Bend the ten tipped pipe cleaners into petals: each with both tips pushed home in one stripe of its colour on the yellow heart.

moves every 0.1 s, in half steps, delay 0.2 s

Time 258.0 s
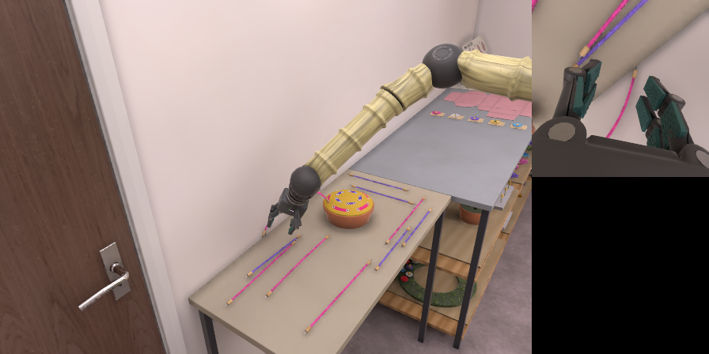C528 R498688522469586541409461511060e613573524

hold
hold
hold
hold
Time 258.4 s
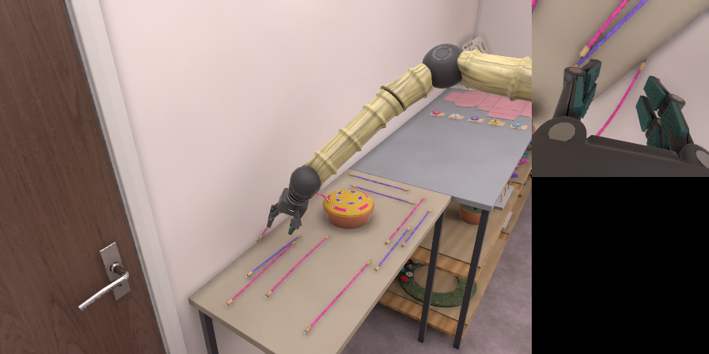C528 R498688522469586541409461511060e613573524

hold
hold
hold
hold
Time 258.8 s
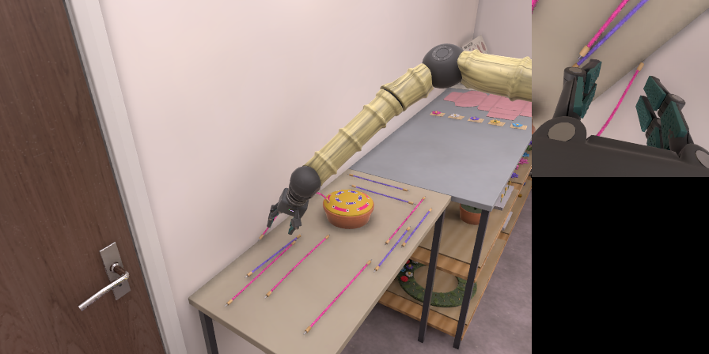C528 R498688522469586541409461511060e613573524

hold
hold
hold
hold
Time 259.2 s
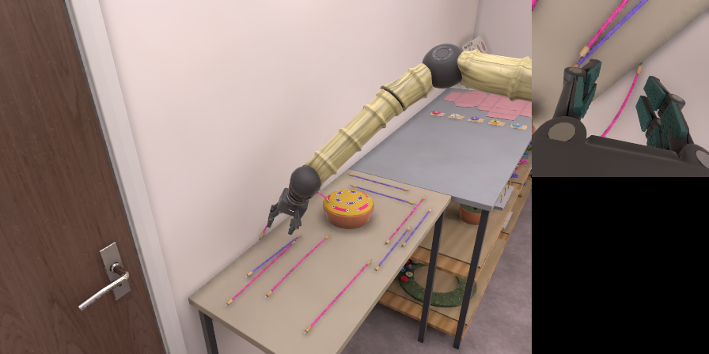C528 R498688522469586541409461511060e613573524

hold
hold
hold
hold
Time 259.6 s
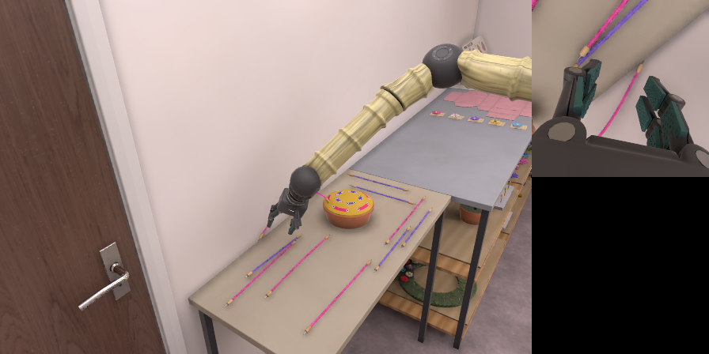C528 R498688522469586541409461511060e613573524

hold
hold
hold
hold
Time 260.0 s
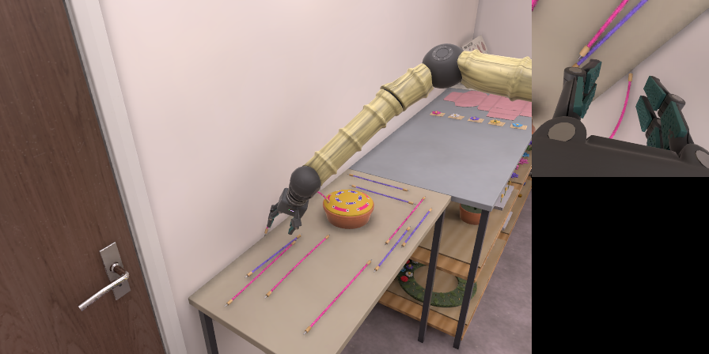C528 R498688522469586541409461511060e613573524

hold
hold
hold
hold
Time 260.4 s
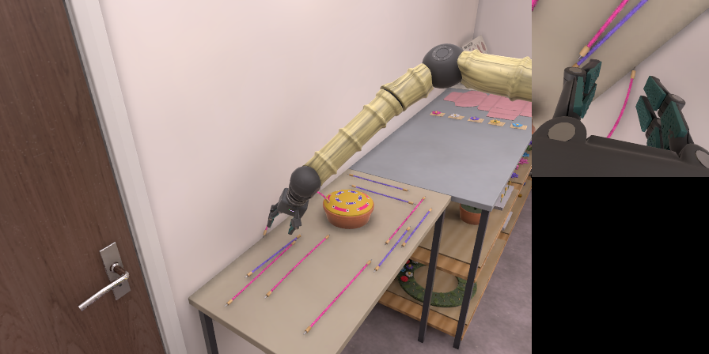C528 R498688522469586541409461511060e613573524

hold
hold
hold
hold
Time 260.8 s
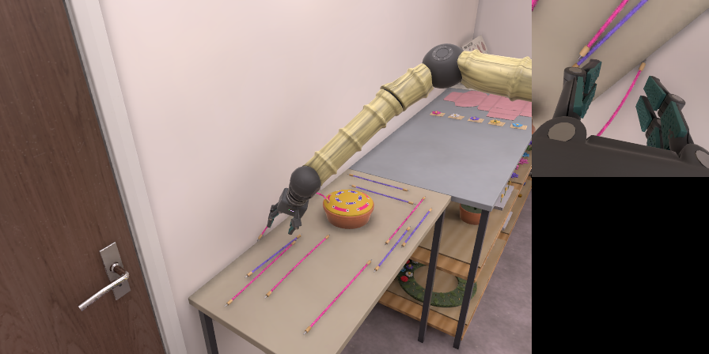C528 R498688522469586541409461511060e613573524

hold
hold
hold
hold
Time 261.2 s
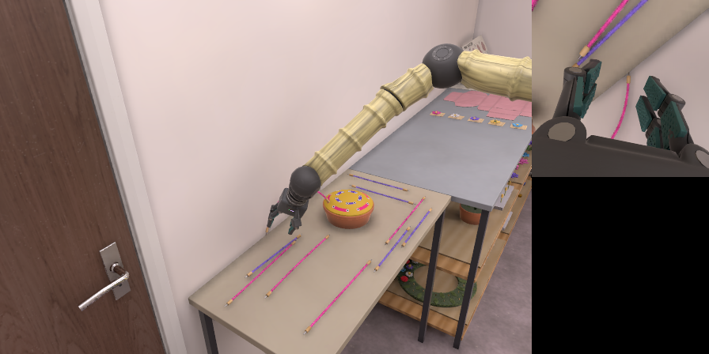C528 R498688522469586541409461511060e613573524

hold
hold
hold
hold
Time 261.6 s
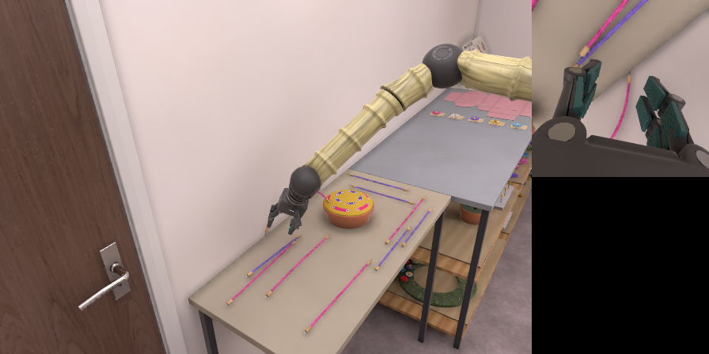C528 R498688522469586541409461511060e613573524

hold
R510486521493518501500
R520472545484540504500e527500527
R526462562477552509500
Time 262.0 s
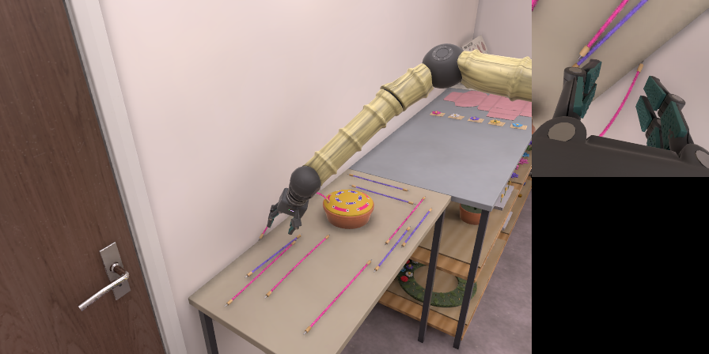C528 R499686526472587541411461522060e614572525

R529462568475558509500
R528460566476558507500
R525468561479552507488
R518490554483542506500
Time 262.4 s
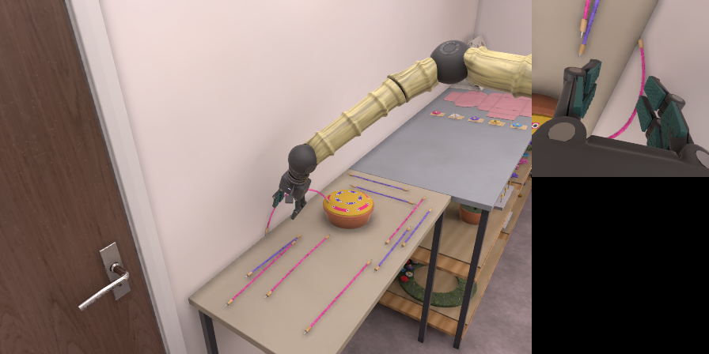C528 R505679538481592535429463559060e622572532

R510510544487530504486
R502524530493516501500
R495524514
R496514501
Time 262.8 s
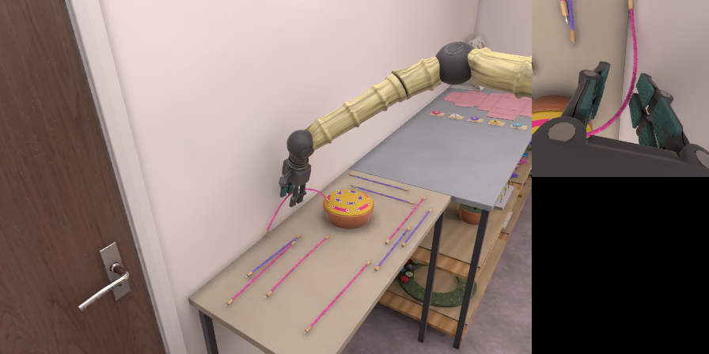C528 R508680548486594530446467578040e625576535

hold
hold
hold
hold
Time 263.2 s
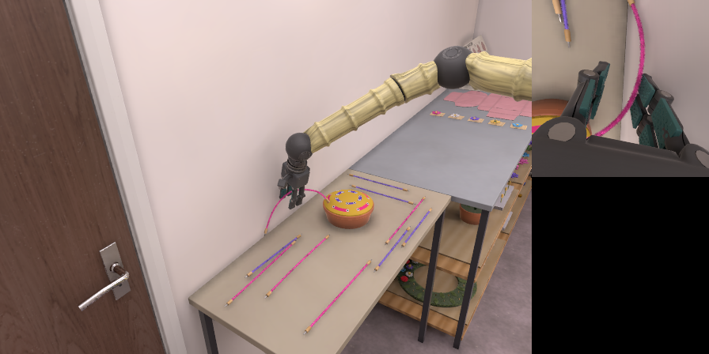C528 R507681548486594530446467578040e624577535

hold
hold
hold
hold
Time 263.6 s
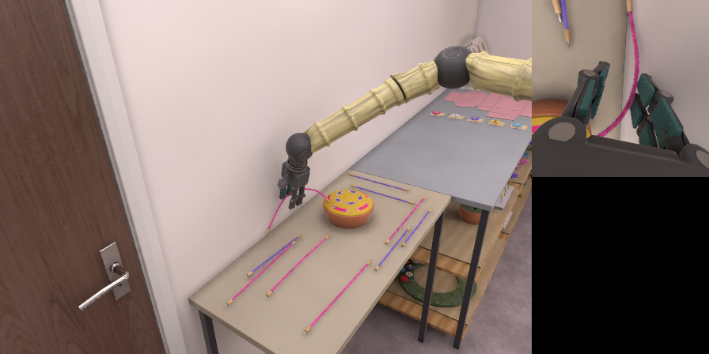C528 R507681548486594530446467578040e624577535

hold
hold
hold
hold
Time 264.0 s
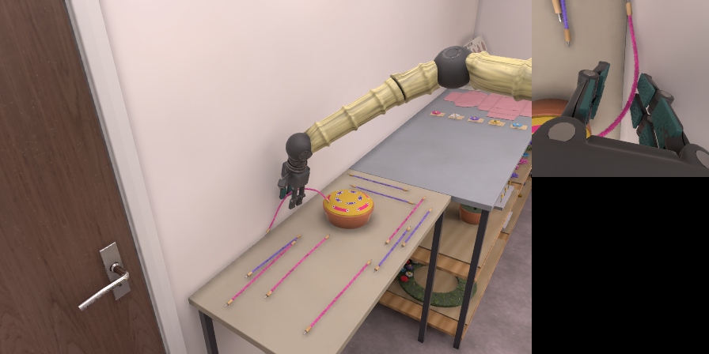C528 R507681548486594530446467578040e624577535

hold
hold
hold
hold
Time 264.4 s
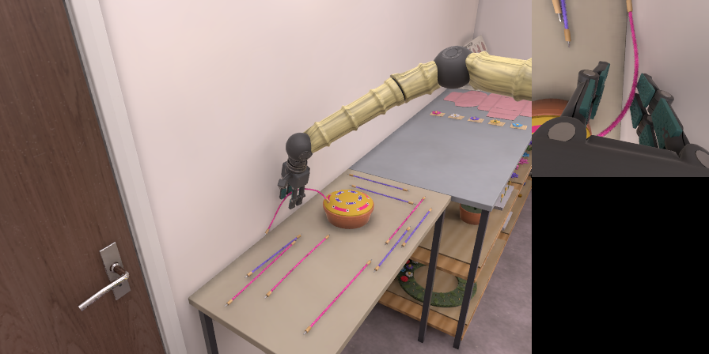C528 R507681548486594530446467578040e624577535

hold
hold
hold
hold
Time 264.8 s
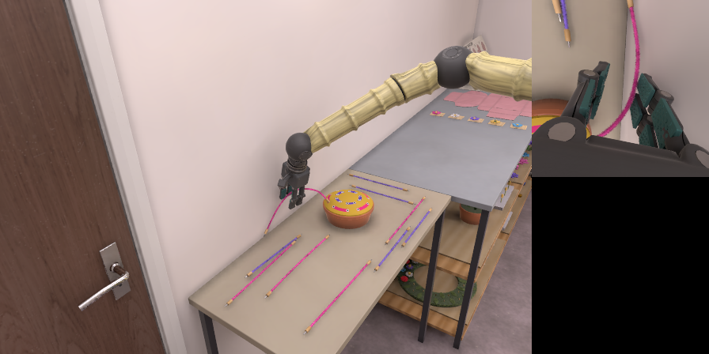C528 R507681548486594530446467578040e624577535

hold
hold
hold
hold
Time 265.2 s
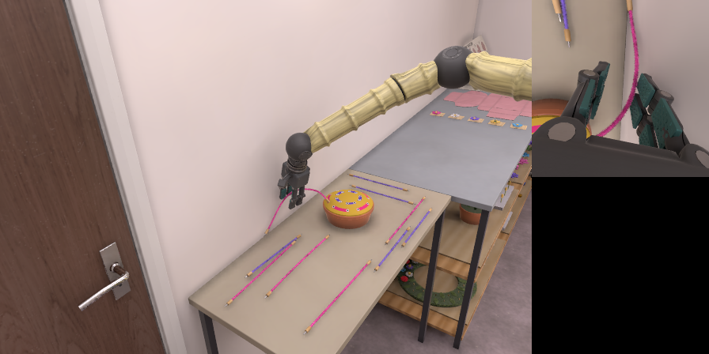C528 R507681548486594530446467578040e624577535

hold
hold
hold
hold
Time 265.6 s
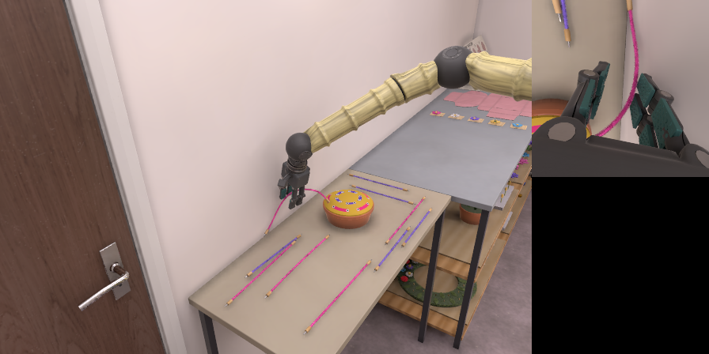C528 R507681548486594530446467578040e624577535

hold
hold
hold
hold
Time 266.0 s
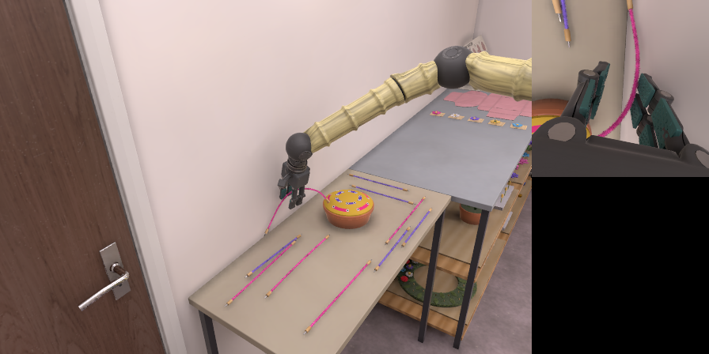C528 R507681548486594530446467578040e624577535

hold
hold
hold
hold
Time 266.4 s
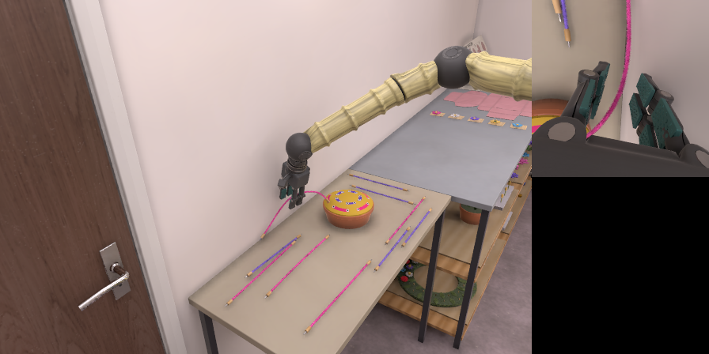C528 R507681548486594530446467578040e624577535

hold
hold
hold
hold
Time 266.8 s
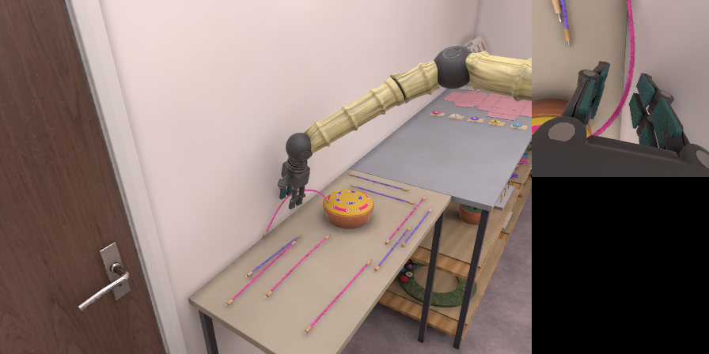C528 R507681548486594530446467578040e624577535

hold
hold
hold
hold
